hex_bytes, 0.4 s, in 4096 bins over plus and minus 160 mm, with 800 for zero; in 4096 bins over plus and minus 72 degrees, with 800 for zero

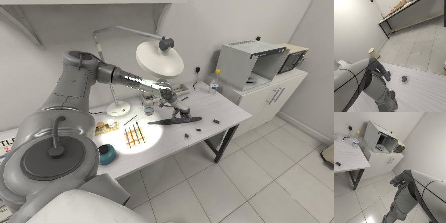R 559 271 196, 0 100 0, 57 0 82, 104, tips 9 -10 133, 25 112 135, 7 113 135, -11 113 131. L 78 533 520, -2 100 0, -98 -2 17, 17, tips 16 -28 122, 18 -74 124, 7 -47 80, -11 -43 71. Base. Head 34 41. Camera 627, 0 66 75, 100 0 0

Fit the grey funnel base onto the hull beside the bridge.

8008028018008008000008008008008008008008008008008008008008AA6BC90380B80A57AD72800800800800800800800800800800800800800800800800800
